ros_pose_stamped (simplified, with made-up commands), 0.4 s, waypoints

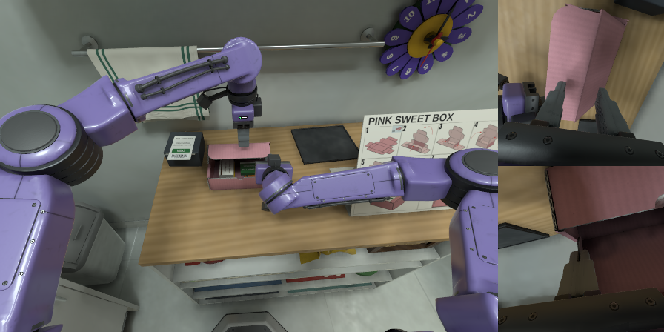R 565 -90 955, 90 -2 -44, 4 100 3, 2. L 573 -12 1049, 8 0 -100, 100 1 8, 44. Base. Camera 127 -4 1442, 65 -4 -76, -5 -100 0
right_pose: {position: {x: 0.5652, y: -0.0899, z: 0.9550}, orientation: {x: 0.023, y: 0.850, z: 0.002, w: 0.527}}
right_gripper: {position: 0.0020}
left_pose: {position: {x: 0.5729, y: -0.0121, z: 1.0487}, orientation: {x: 0.702, y: 0.711, z: 0.025, w: 0.028}}
left_gripper: {position: 0.0436}
base: {forward: 0.0000, left: 0.0000, turn_left: 0.000}

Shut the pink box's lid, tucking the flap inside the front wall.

right_pose: {position: {x: 0.5652, y: -0.0901, z: 0.9550}, orientation: {x: 0.024, y: 0.849, z: 0.004, w: 0.528}}
right_gripper: {position: 0.0004}
left_pose: {position: {x: 0.5732, y: -0.0130, z: 1.0281}, orientation: {x: 0.707, y: 0.707, z: 0.025, w: 0.029}}
